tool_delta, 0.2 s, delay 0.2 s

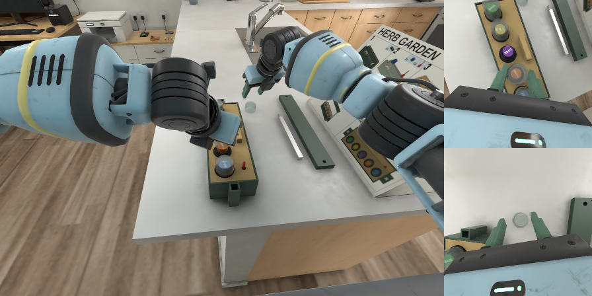R 108 353 594, -18 88 43, 93 1 37, 52. L 0 301 319, 25 81 52, 90 -1 -43, 41. Base. Head -6 47. Camera 1343, 0 73 68, 100 0 0

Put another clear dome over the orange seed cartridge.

R490500524500500499516 L490499521504500495490
